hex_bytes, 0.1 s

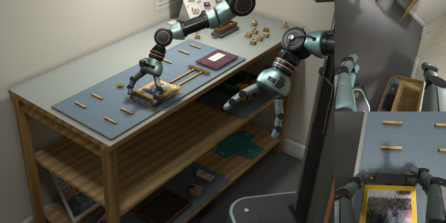R -87 962 1648, -35 84 -42, -81 -4 58, 102, tips 0 -64 146, 12 48 148, -12 62 146. L 236 727 1120, -50 77 -40, -87 -40 30, 126, tips 0 75 145, 12 -74 147, -12 -74 147. Base. Camera 1008, 1 53 85, 100 -1 0

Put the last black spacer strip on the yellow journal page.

8008008008008008002038007E17FF80084E800800828800800800800800800800000800800800800800800800800800800800800
